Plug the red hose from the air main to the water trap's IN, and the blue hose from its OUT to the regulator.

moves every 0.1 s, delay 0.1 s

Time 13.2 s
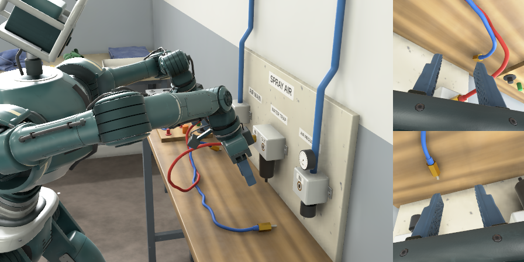C521 R537636507538592507482500598044e473572441 L509629580530592526434500575044e479595638

R505527478 L492523491500491500500e507491491
R506522489 L494517493500495500500e504490495
R505515497 L496510496e502493497
L499504499499499500500
L500501500
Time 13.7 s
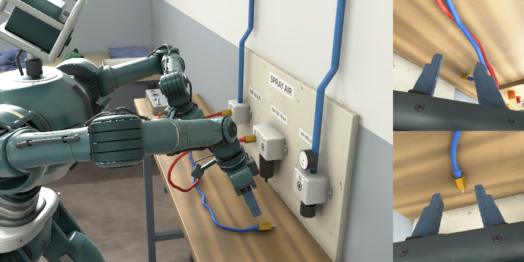C521 R539648497538592507483500599044e473578435 L505641576526592530424500565044e483591633

R500500500
hold
R503507501500500500494
R508519502
R511527502500500500493
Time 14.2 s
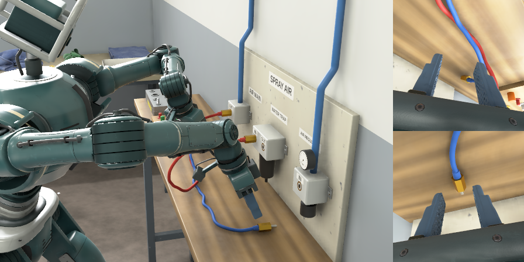C521 R540651497538592506483500599038e473579436 L505641575525592530424500565044e483591634

R511527502
R509520501500499500500
R506513501
R503507501
R501503500
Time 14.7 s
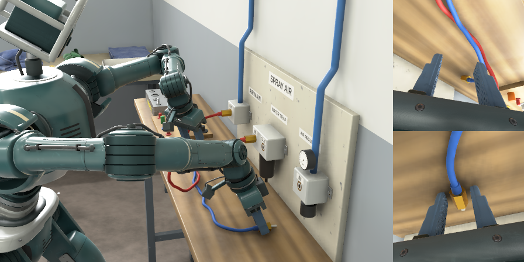C521 R545662498538592507483500598032e477586440 L505641575525592530424500565044e483591634

hold
hold
R500500500500500500468
hold
hold
hold
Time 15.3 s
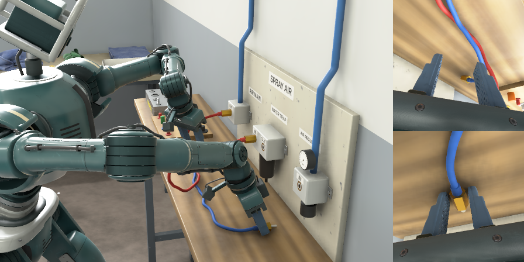C521 R545662498538592507483500598023e477587440 L505641576525592530424500565044e483591634

hold
hold
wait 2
R497492494
R494484487e492487488
R493478477500499500500
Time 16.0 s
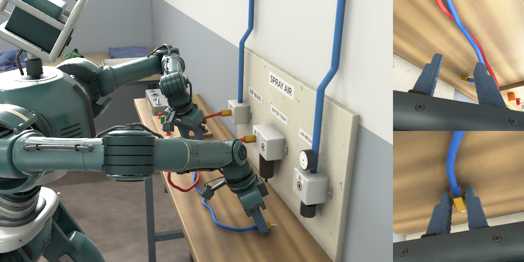C521 R544660496538592507483500598019e477586439 L505641576525592530424500565044e483591634

R495477468500498500500
R501479463500497500500
R506483460500497500500
R508486460500497501500
R509487461
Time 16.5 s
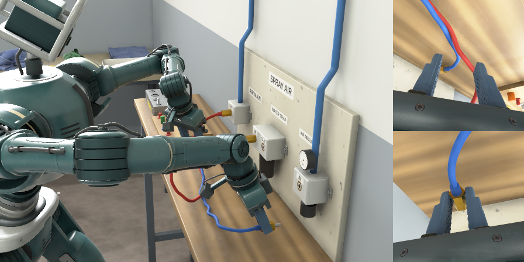C521 R544649477538592509479500598019e468581426 L505641576525592530424500565044e483591634

R507489468499499500500
R505492477
R503496488
R501499496
hold
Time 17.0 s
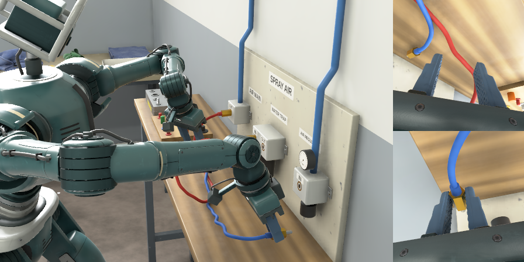C521 R547645465538592509477500597019e463582420 L505641576525592530424500565044e483591634

hold
hold
R500500500500499500500 L505501500500504501500
L511503500499508503500
L517504501499511504500
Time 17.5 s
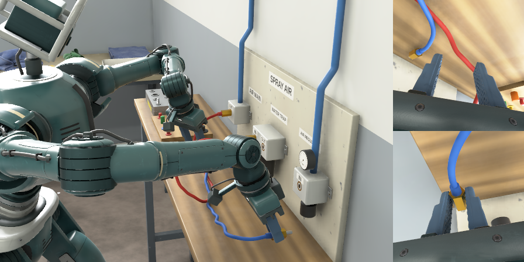C521 R547645465538592509477500597019e463582420 L506641575525592528427499568044e482591634

L521505501498514504500
L522505500498516504500
L522505501498516504500
L522505501498516503500
L522505501498516503500
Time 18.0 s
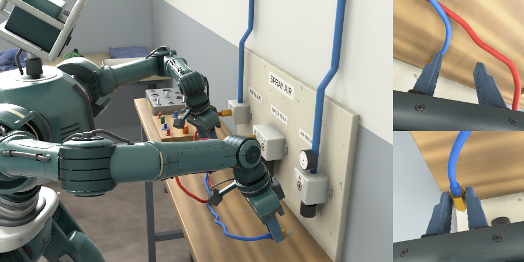C521 R547645465538592509477500597019e463582420 L518644576524595518448497585044e480593637

L522505500498516503500
L522505500498516502500
L520504501498515502500
L517503501498512501500
L514503501498508500500
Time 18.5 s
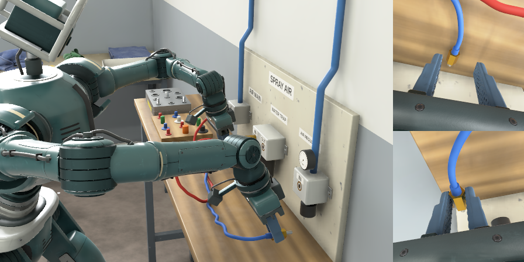C521 R547645465538592509477500597019e463582420 L529646576524597507475499597044e480595638

L510502501499504500500
L505501500
hold
hold
hold
hold
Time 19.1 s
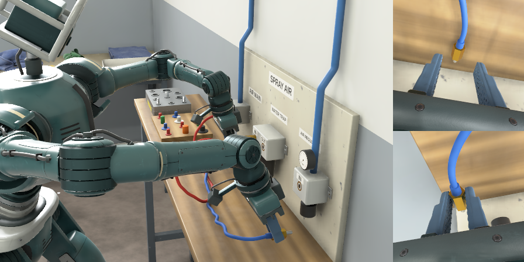C521 R547645465538592509477500597019e463582420 L533647577524597505480500598044e480596637

L504513501500500500494
L507526501500500500488e502506498
L508529501
L507524501
R499499500 L504518501
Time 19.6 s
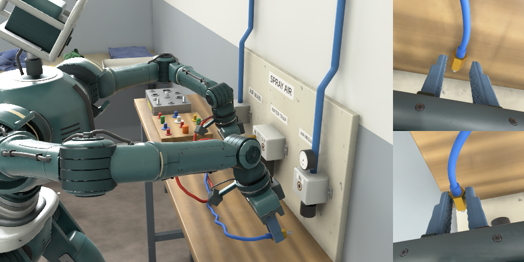C521 R547645465538592509477500597019e463582420 L536657577524597505480500598032e481598637

L502511501
L501505500500500500500
hold
hold
L500500500500500500467
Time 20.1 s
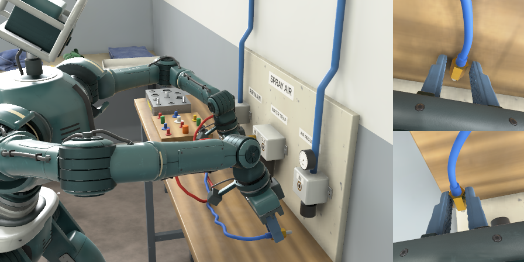C521 R547645465538592509477500597019e463582420 L537661577524597505480500598032e481600636

hold
hold
hold
hold
hold
R500497502 L497489500
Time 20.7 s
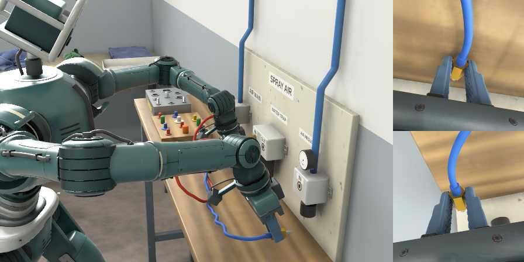C521 R547645465538592509477500597019e463582420 L537661577524597505480500598019e481600636

R501494505 L494477499
R501491508 L492464497501500498500
R500490509 L491457495501499496500
R500489510e502491506 L491454491501499495500e500480498
R500489511 L491455486501499496500
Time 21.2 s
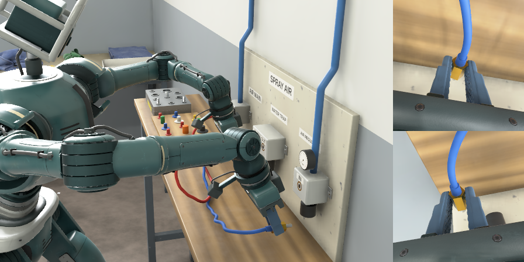C521 R547642468538592509477501597019e464581421 L534647576527596506480500598019e480596637

R501489510 L491457480501499496500
R501489510 L492460475501500496500
R500489510 L494464471501500496500
R500489510 L497468466501499496500
R501489510 L502477460501499496500e518482465
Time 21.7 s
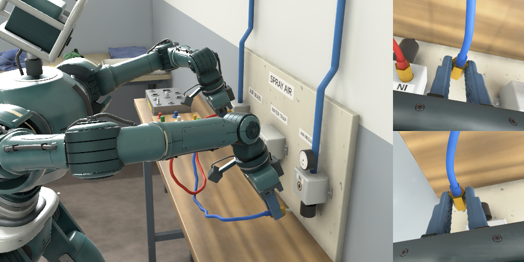C521 R547636473538592508477501597019e465577425 L529625564535593508479500598019e485585630

R501489510 L507487456501499496500e518485461
R500490510 L510497455500499495500e517491459
R500490510 L512505456500500495500
R500491509 L511513464500500496500
R501492508501501500500 L509519474500500497500
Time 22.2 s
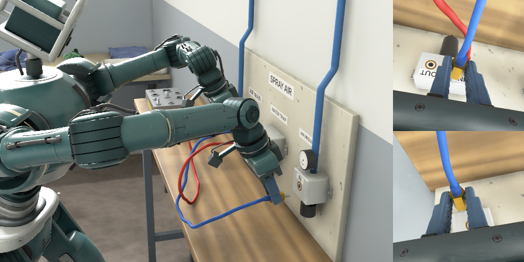C521 R548630479538592509476501597019e467574428 L533619541542590511477499597019e494579608

R501493506 L507519485500500498500
R500495504 L504516492
L502509497
R500499501
hold
